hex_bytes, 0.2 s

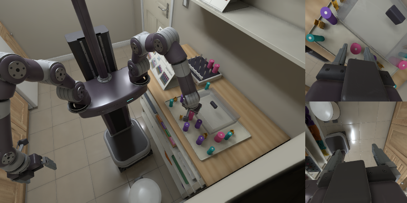R -481 698 159, 0 100 0, -86 0 -51, 94. L 232 744 519, 25 91 33, 81 -1 -59, 53. Base. Camera 840, 0 79 62, 100 0 0

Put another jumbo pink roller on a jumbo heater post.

8008008008008008000007E380A858800800800701800800800
